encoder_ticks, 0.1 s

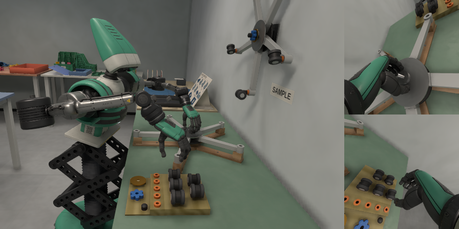R joints 61 101 -35 117 93 -63 16, 478 -399 206, 1 0 -100, 99 10 1, 44, tips 15 17 124, 21 76 126, 4 76 125, -13 77 122, -27 79 109. L joints 90 65 -78 124 76 -56 16, 485 126 98, 2 0 -100, -70 71 -2, 53, tips 15 -13 125, 21 -80 126, 4 -80 125, -13 -80 121, -28 -82 109. Torso joints 171. Base. Camera 583 -1126 590, -15 94 -31, 98 18 6
2737,3192,1654,3375,3101,1333,2234,44,15,17,124,21,76,126,4,76,125,-13,77,122,-27,79,109,3077,2790,1156,3459,2908,1407,2225,53,15,-13,125,21,-80,126,4,-80,125,-13,-80,121,-28,-82,109,171,0,0,2048

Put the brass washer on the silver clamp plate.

2737,3192,1654,3375,3101,1333,2234,44,15,17,124,21,76,126,4,76,125,-13,77,122,-27,79,109,3084,2791,1163,3459,2921,1397,2221,53,15,-13,125,21,-81,126,4,-81,125,-13,-80,121,-28,-83,109,171,0,0,2048
